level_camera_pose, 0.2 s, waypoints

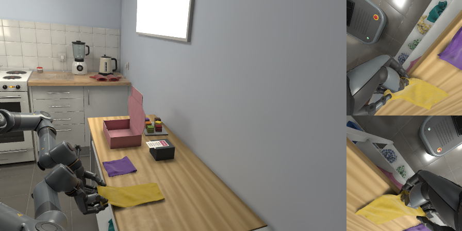R -212 652 808, 75 31 59, -29 95 -12, 0, tips 15 44 121, 24 57 124, 6 59 124, -13 53 121. L -246 646 900, 95 29 6, 29 -95 12, 0, tips 18 -42 122, 24 -56 124, 6 -50 125, -13 -50 122. Base. Camera 1478, 3 32 95, 100 -9 0
R447663452575531559471595488000t500500500i500500500m500500500r500500500 L438661475595529506529405512000t500500500i500500500m500500500r500500500 B500500500

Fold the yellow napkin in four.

R447660451574533559468594488000t505524488i499482492m500491496r500501500 L438658475595531506530406513000t503473487i499516493m500511494r500501499
